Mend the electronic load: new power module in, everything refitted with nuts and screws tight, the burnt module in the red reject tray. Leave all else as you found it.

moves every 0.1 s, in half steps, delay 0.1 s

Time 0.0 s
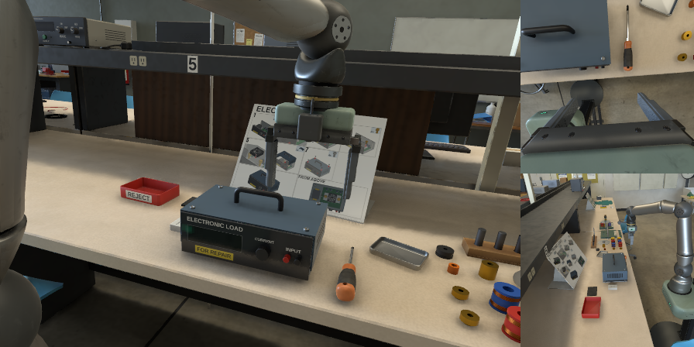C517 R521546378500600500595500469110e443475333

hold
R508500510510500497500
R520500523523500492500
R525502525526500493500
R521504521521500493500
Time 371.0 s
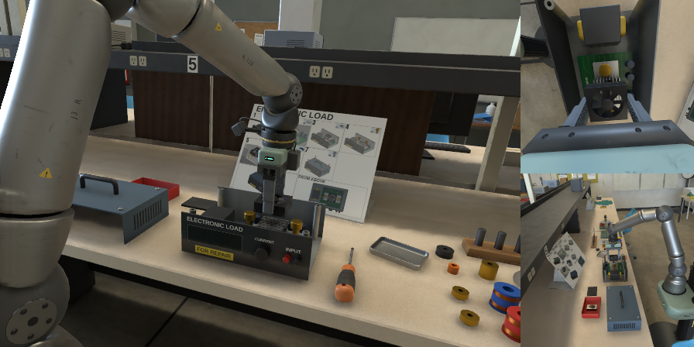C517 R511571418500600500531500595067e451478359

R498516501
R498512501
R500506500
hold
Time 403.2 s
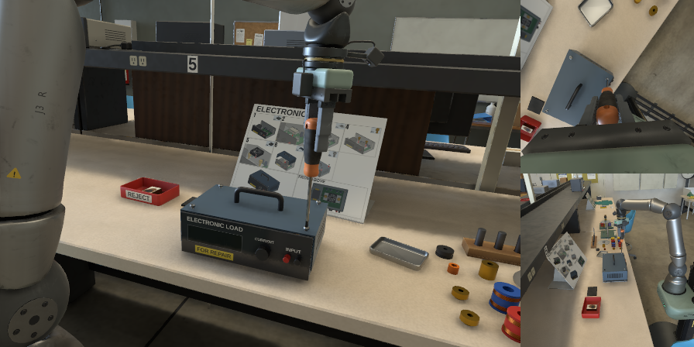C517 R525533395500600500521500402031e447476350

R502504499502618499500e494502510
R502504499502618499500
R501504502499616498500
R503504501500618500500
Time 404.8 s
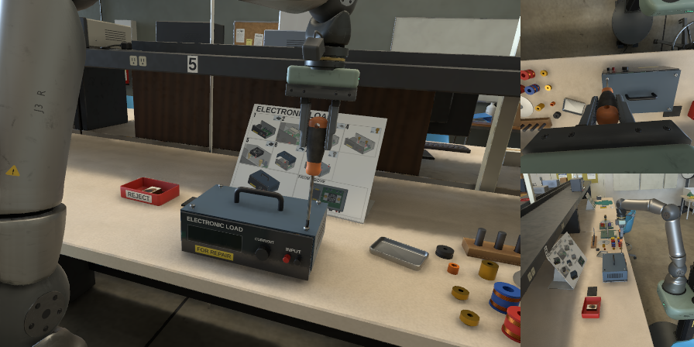C517 R526532395500600500404500528031e445476354

R498498501500388500500
R498500501501386502500
R500500500498384501500
R500500500498382501500
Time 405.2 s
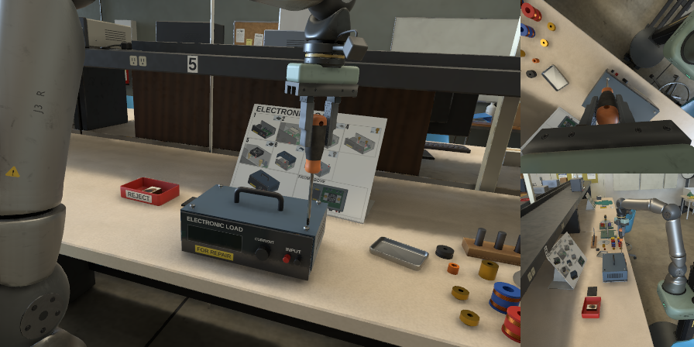C517 R525531395500600500412500452031e446476352

R498500501500384500500
R500498500500384500500
R500498500500384500500
R500500500498384501500
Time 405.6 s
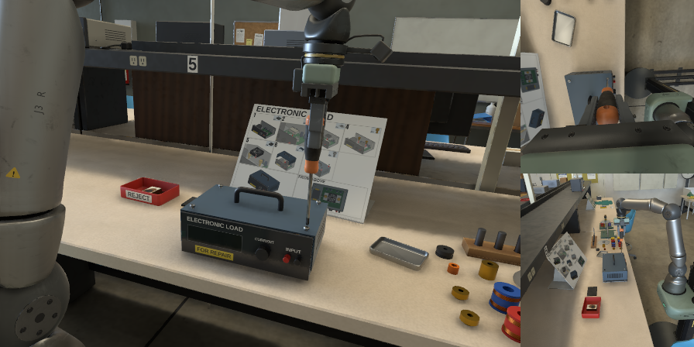C517 R525531395500600500482500402031e446476351

R499500498498382501500
R498500501500384500500
R500500500500384500500
R499500498500384500500
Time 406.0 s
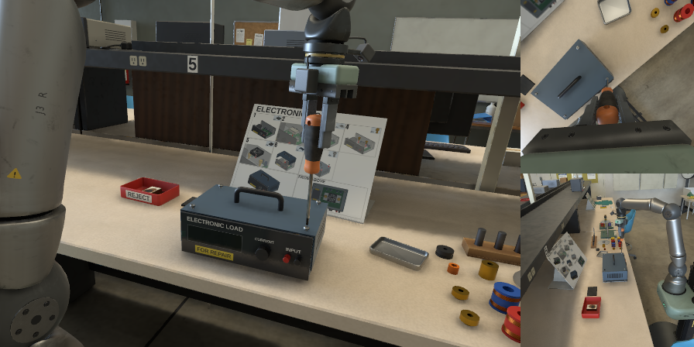C517 R525531395500600500565500424031e447476350

R500500500500384500500
R500500500500382500500
R500500500500382500500
R499500498500384500500
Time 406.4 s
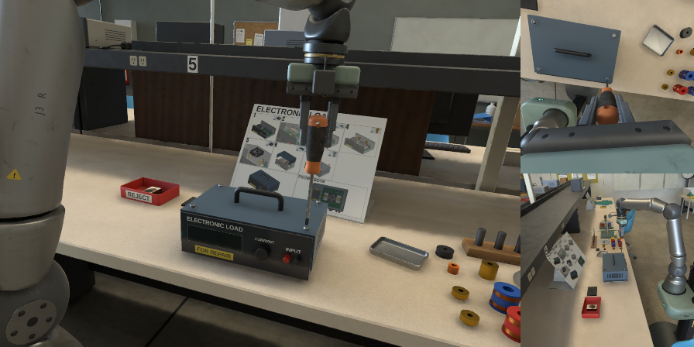C517 R525531395500600500600500503031e447476350

R499498498500384500500
R502498499500384500500
R502500499499382498500
R500502500499390498500
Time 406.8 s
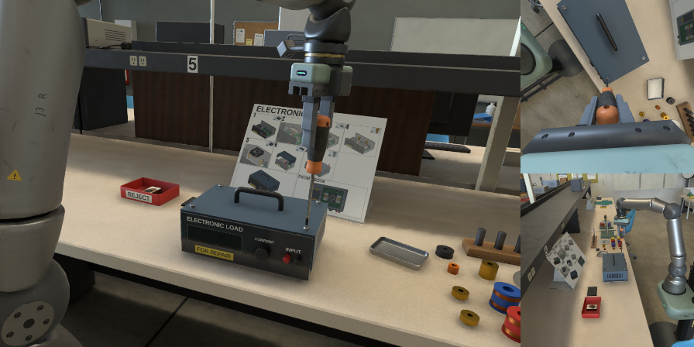C517 R525531395500600500561500579031e448476349

R500508500500432500500
R500514500501486502500
R500510500500546500500
R500506500500594500500
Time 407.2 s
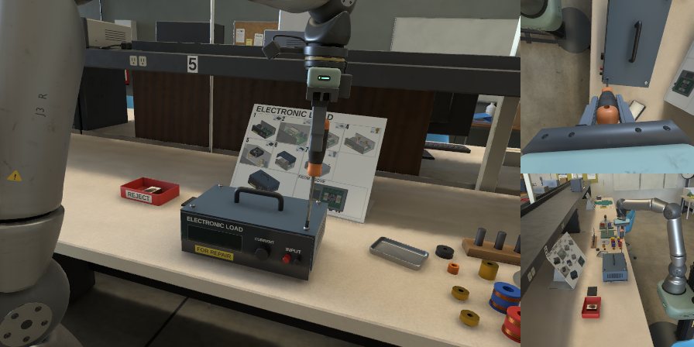C517 R525533395500600500515500599031e448476348

R500504500500614500500
R500504500498618501500
R500504500500618500500
R500504500500618500500
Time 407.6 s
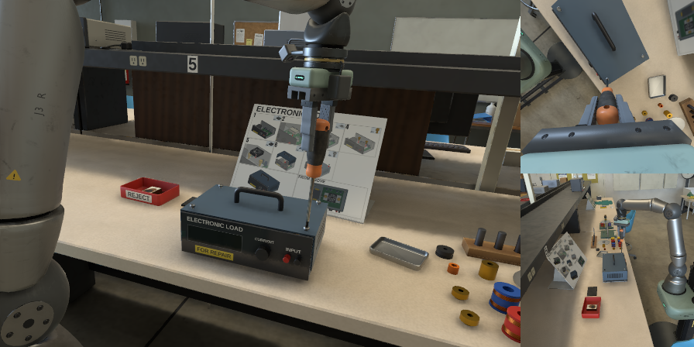C517 R525533395500600500580500559031e447476349

R501504502500618500500
R501504502500618500500
R501504502500618500500
R501504502500620500500
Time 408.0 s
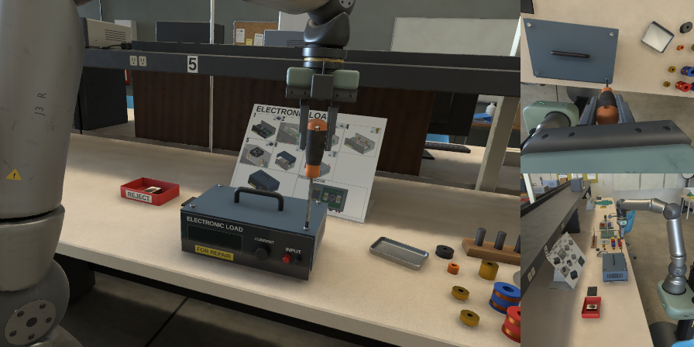C517 R525533395500600500597500476031e447476349

R501504502500620500500
R500504500502620499500
R500504500502618499500
R501504502500618500500
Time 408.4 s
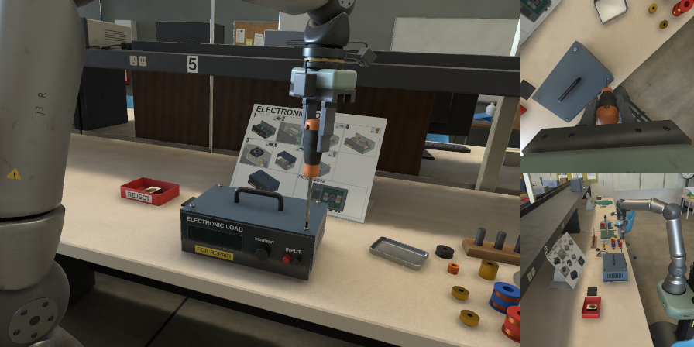C517 R525533395500600500542500409031e447476350

R503504501500618500500
R503504501500618500500
R503504501502620499500
R501504502500620500500
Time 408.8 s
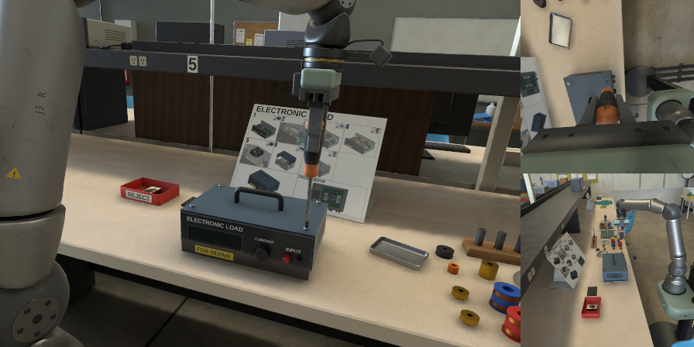C517 R525533395500600500456500410031e447476351

R502504499501618497500
R502504499501618497500
R502504499500620500500e494500510
R503504501500612500500
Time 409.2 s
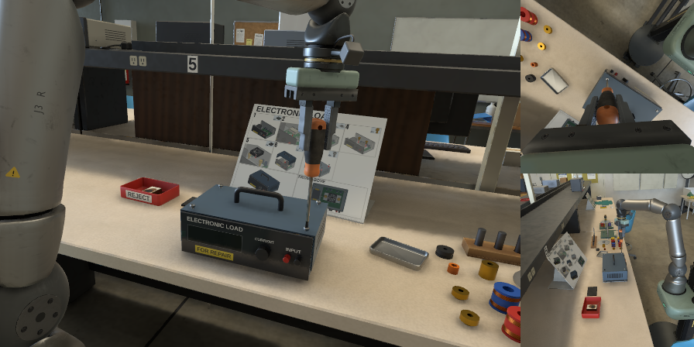C517 R525533395500600500403500477031e446476352

R500504500499570498500
hold
hold
hold
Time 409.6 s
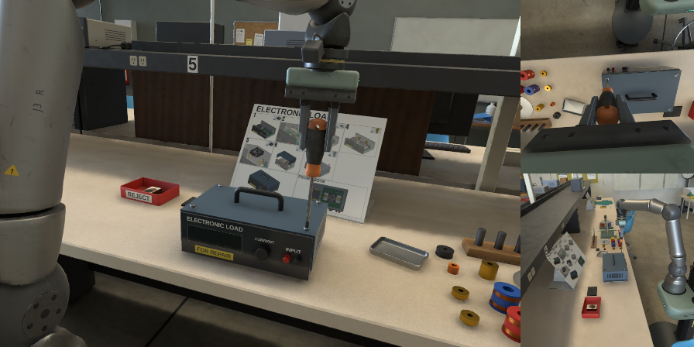C517 R525533395500600500404500530031e445476353

R501496502
R501490502499494498500
R500490500499452498500
R500494500500406500500
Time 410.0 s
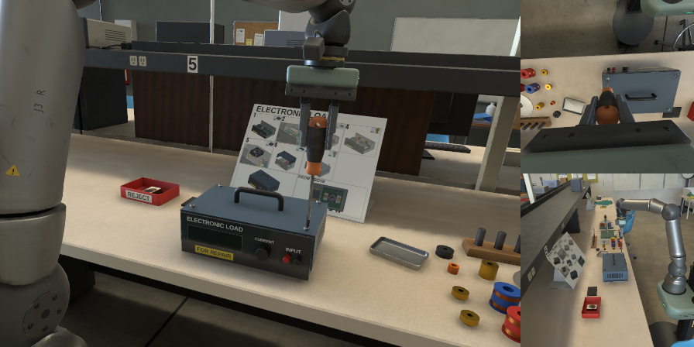C517 R525532395501600500403501523031e445476353

R501498502500388500500
R500500500500384500500
R500500500498384501500
R500500500498384501500
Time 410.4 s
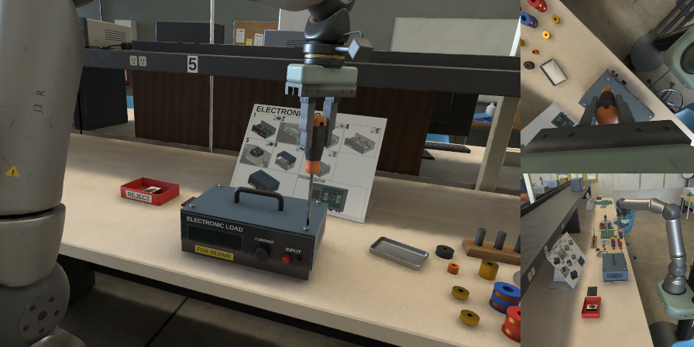C517 R525532395501600500418501442031e446476352

R500500500500384500500
R499498498500384500500
R500500500498382501500
R499500503498382501500
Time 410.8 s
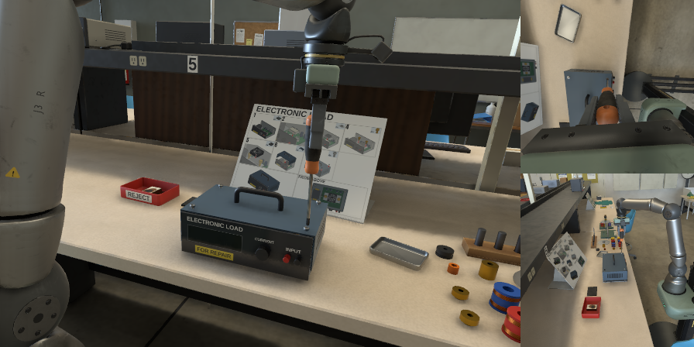C517 R525531395500600500493500400031e446476351

R500500500500384500500
R499500498500384500500
R499500498500384500500
R500500500500384500500
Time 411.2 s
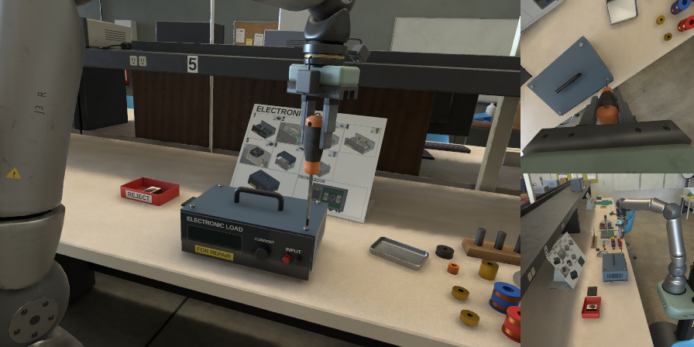C517 R525532395500600500573500432031e447476350

R500498500500384500500
R500498500500382500500
R499500498500382500500
R499500498499384498500
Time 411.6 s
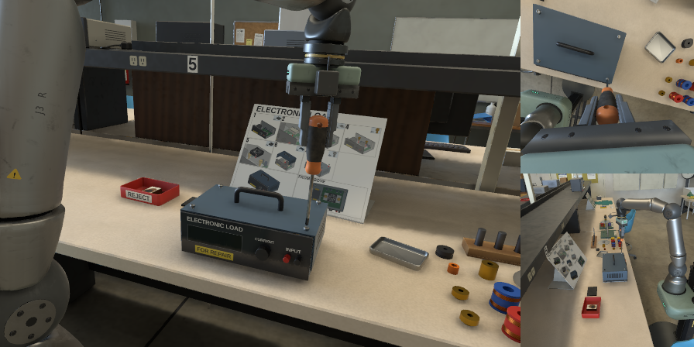C517 R525531395500600500599500514031e447475349

R500500500499384498500
R500498500500384500500
R502500499500384500500
R502502499500390500500
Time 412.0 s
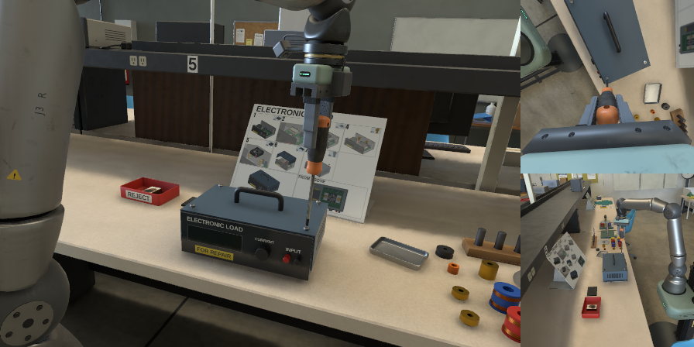C517 R525531395500600500552500586031e447475349

R500508500500432500500
R500512500500484500500
R500510500500546500500
R500506500500594500500
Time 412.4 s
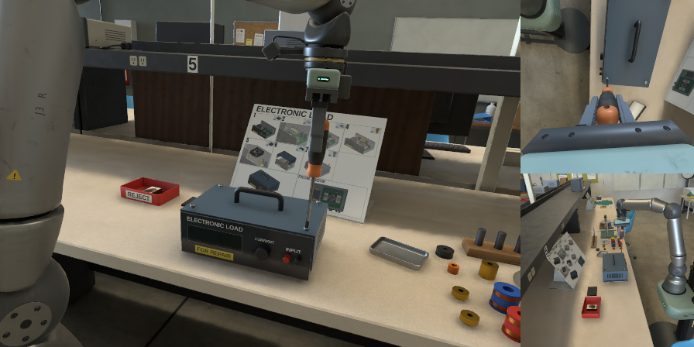C517 R525533395500600500520500598031e448475348

R500504500498614501500
R498504501500618500500
R500504500500618500500
R500504500500618500500
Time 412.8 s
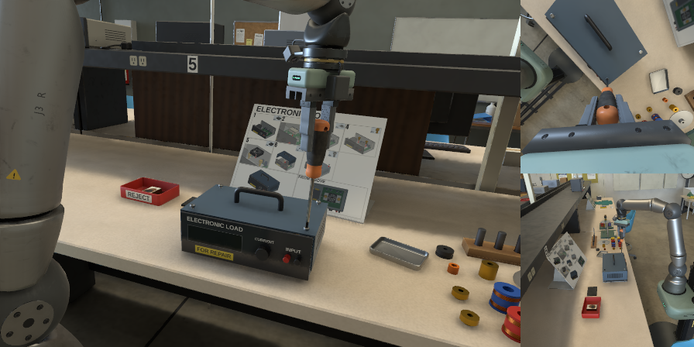C517 R525533395500600500586499550031e447475349

R501504502500618500500
R501504502500620500500
R501504502500618500500
R500504500500618500500
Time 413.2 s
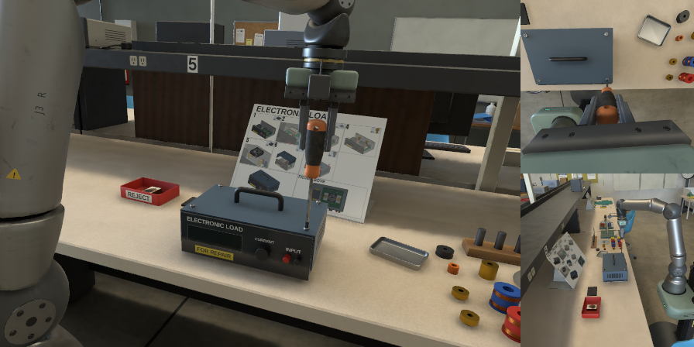C517 R525533395500600500593500464031e447475350

R500504500500618500500
R501504502500620500500
R501504502500620500500
R501504502502618499500
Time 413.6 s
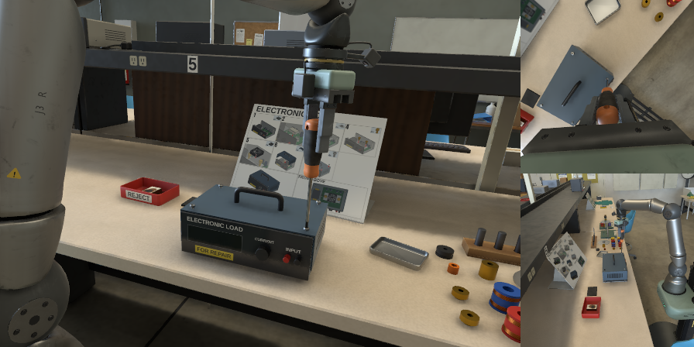C517 R525533395500600499531500405031e447476350

R500504500502618499500
R501504502500618500500
R503504501500618500500
R503504501502618499500
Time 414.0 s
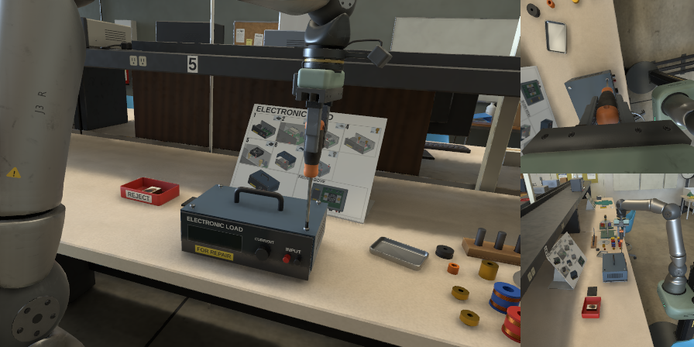C517 R525533395500600500446499416031e447476351

R502504499501618497500
R500504500499618498500e491502509
R502504499499620498500
R500504500499612498500
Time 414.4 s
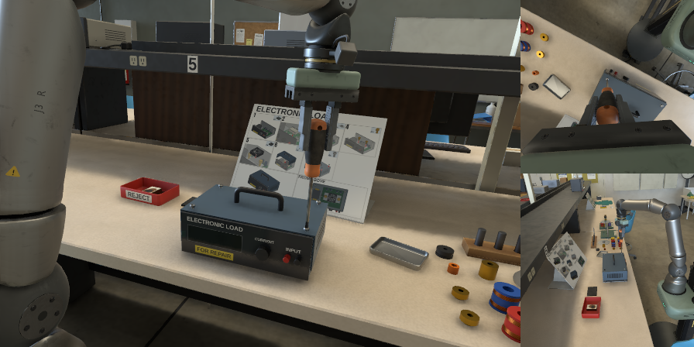C517 R525533395500600500401500489031e446476352

R502504499500570500500
hold
R502504499499504498500
hold
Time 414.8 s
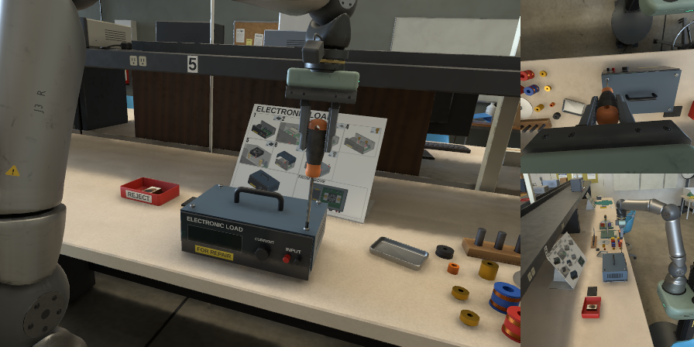C517 R525533395500600500405500530031e445476353

hold
R503496501
R502490499499494498500
R502490499499452498500
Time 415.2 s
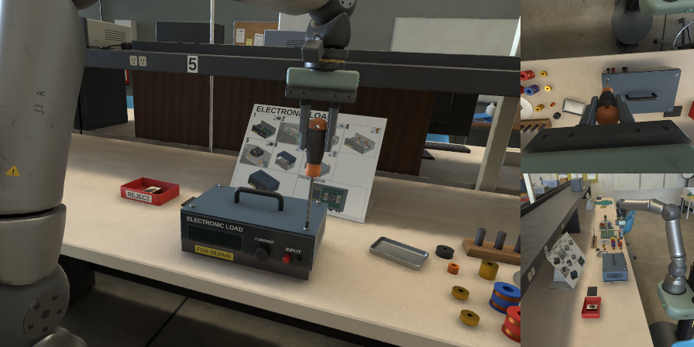C517 R526533395500600500404500529031e445476353

R500494500500406500500
R499498503501388502500
R498500501500384500500
R498500501500382500500
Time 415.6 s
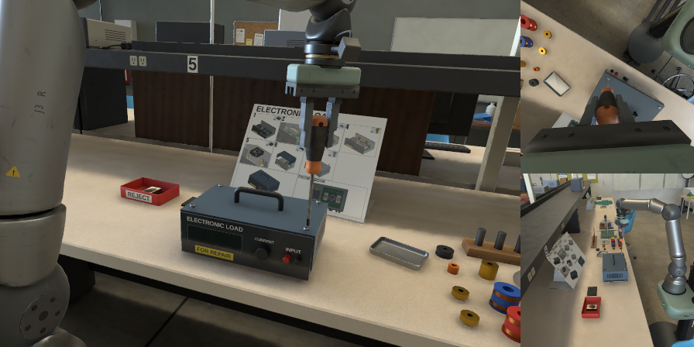C517 R526532395500600500408500462031e446476353

R500500500500384500500
R500500500498384501500
R498500501498384501500
R500500500500384500500
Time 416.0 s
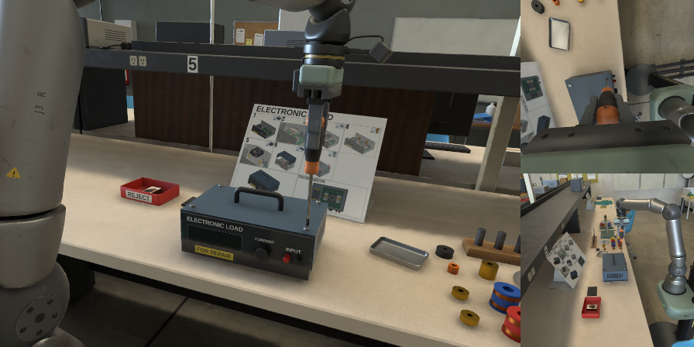C517 R525532395500600500471500404031e446476351

R500500500500382500500
R499498498500384500500
R498500501500384500500
R500500500500382500500
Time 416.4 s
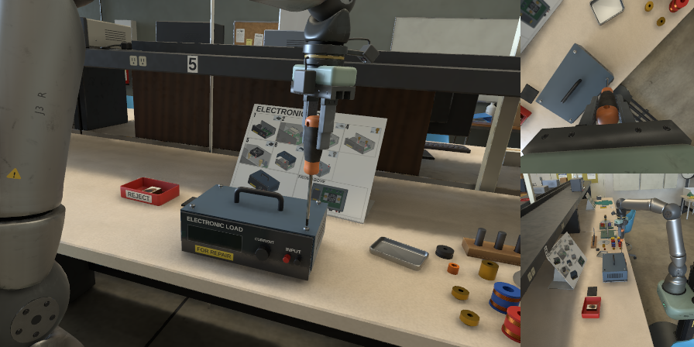C517 R525532395500600500556500417031e447476350

R500500500500382500500
R500498500500384500500
R499498498500384500500
R499500498499384498500
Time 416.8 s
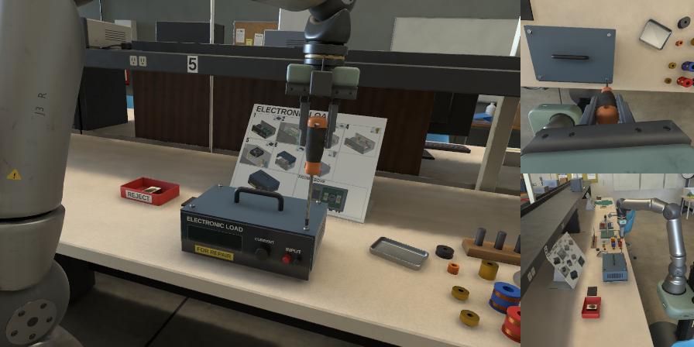C517 R525532395500600500600500491031e447476350

R501500497499384498500
R502500499500382500500
R501500502500382500500
R500500500500384500500
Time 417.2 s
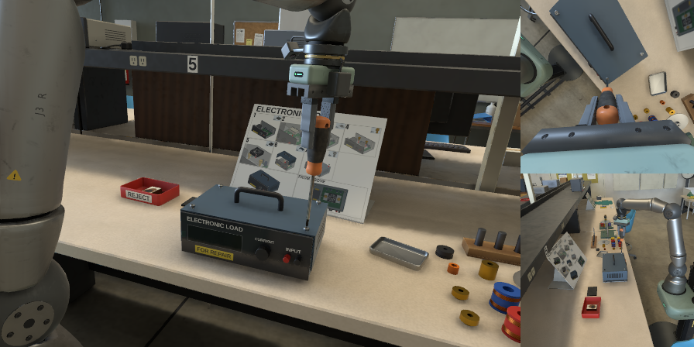C517 R525532395500600500569500572031e447476349

R500500500500392500500
R502506499500432500500
R500514500500484500500
R500512500500546500500
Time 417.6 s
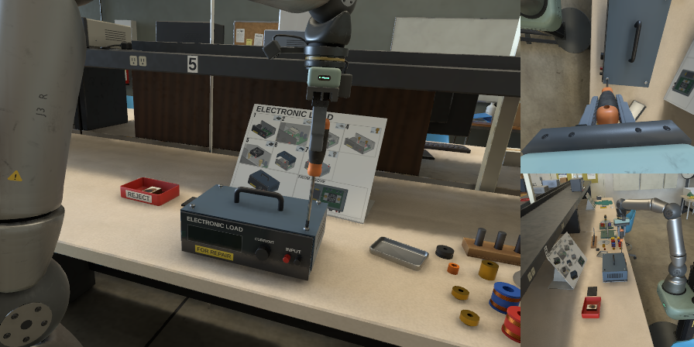C517 R525533395500600500514500599031e448476349

R500504500500594500500
R498504501500614500500
R498504501500618500500
R500504500500618500500
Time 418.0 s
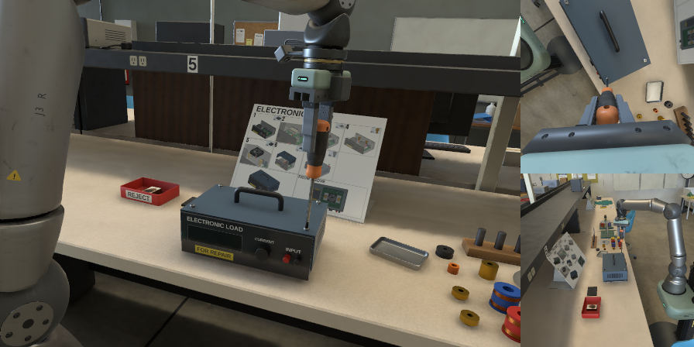C517 R525533395500600500573500568031e447476349

R501504502500618500500
R500504500500620500500
R500504500500620500500
R501504502500618500500
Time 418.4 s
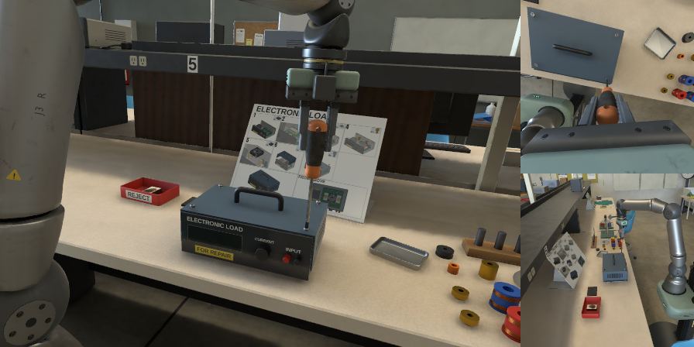C517 R525533395500600500599500486031e447476349

R501504502500618500500
R501504502500618500500
R500504500502620499500
R500504500502620499500
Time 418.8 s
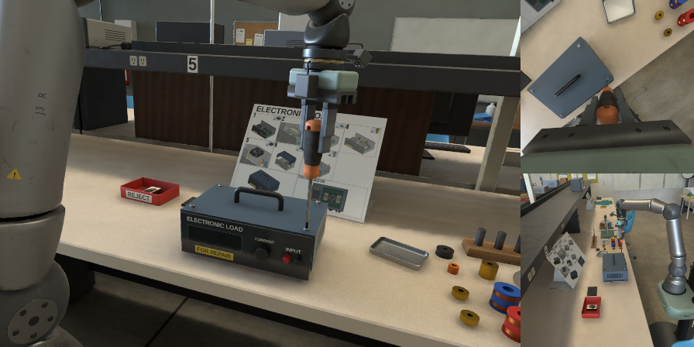C517 R525533395500600500552500415031e447476350

R501504502500620500500
R503504501500618500500
R503504501500618500500
R502504499502620499500
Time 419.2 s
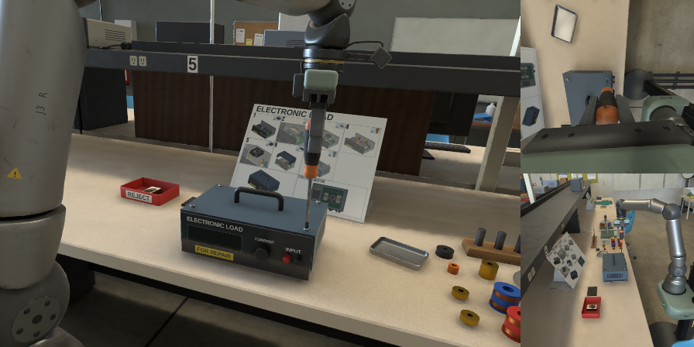C517 R525533395500600500466500406031e447476351

R501504502499620498500
R500504500499618498500
R502504499499618498500
R502504499502620499500
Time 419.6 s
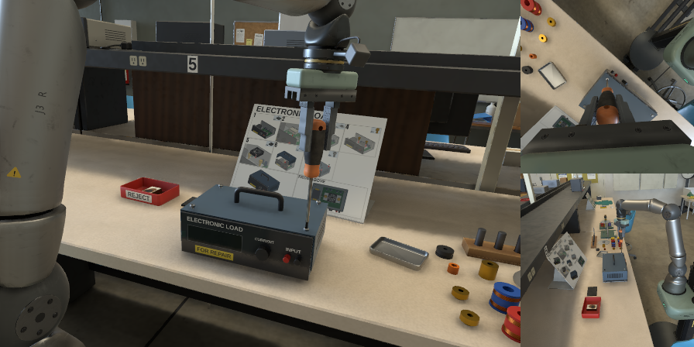C517 R525533395500600500406500467031e446476352

R502504499499612498500e492500511
R500504500499570498500
hold
R502504499
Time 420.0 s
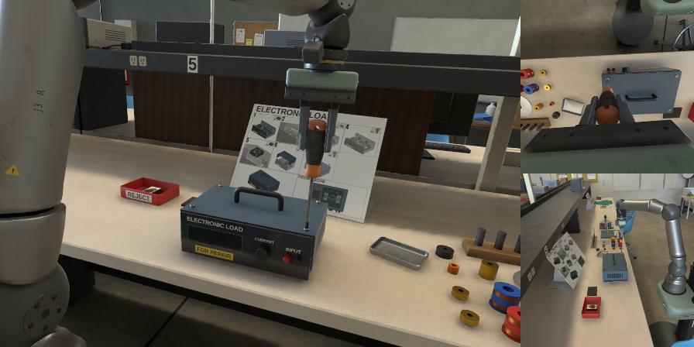C517 R525533395500600500404500529031e445476353

R502504499500502500500
hold
R502496499
R502490499500494500500
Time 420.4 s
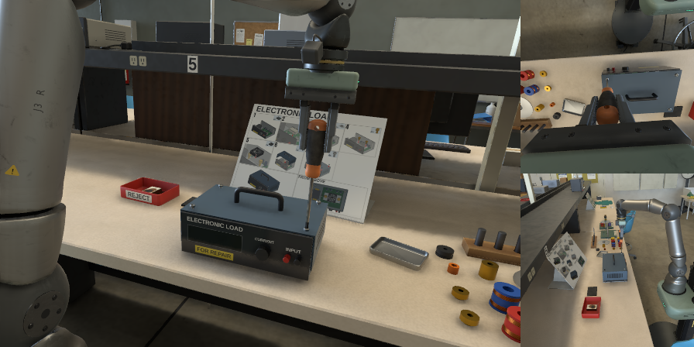C517 R525533395500600500405500530031e445476353

R502490499499452498500
R500494500500406500500
R499498503500388500500
R499500503500384500500
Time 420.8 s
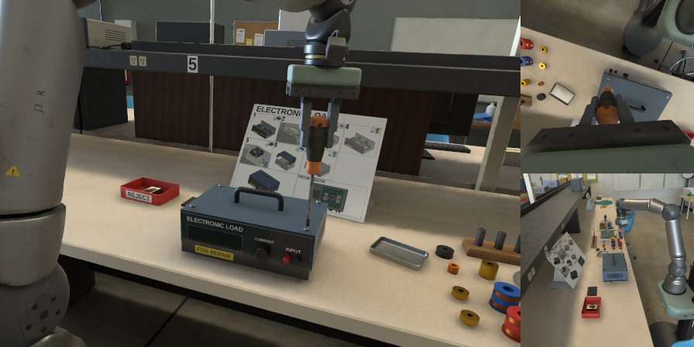C517 R526532395500600500401500483031e446476353

R498500501500384500500
R500500500500384500500
R500500500500384500500
R500500500498382501500
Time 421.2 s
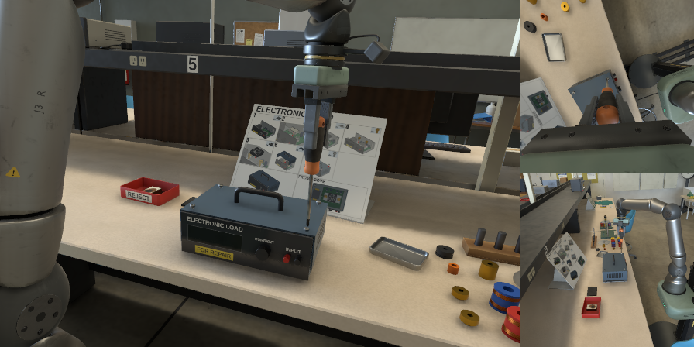C517 R525532395500600500451500413031e446476352

R500500500498382501500
R500500500500384500500
R499498498500384500500
R497498499500384500500
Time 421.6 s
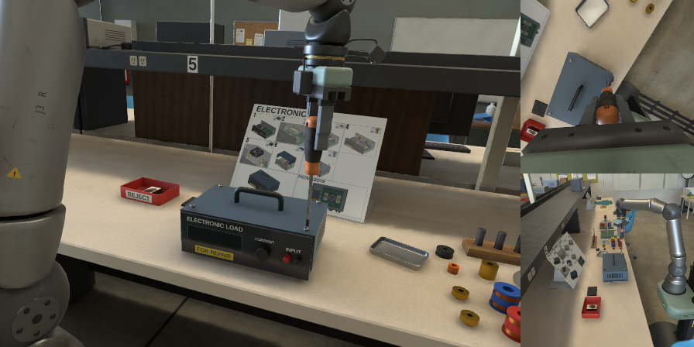C517 R525532395500600500537500407031e447476351

R500500500500384500500
R500500500500384500500
R500500500500382500500
R499500498500382500500
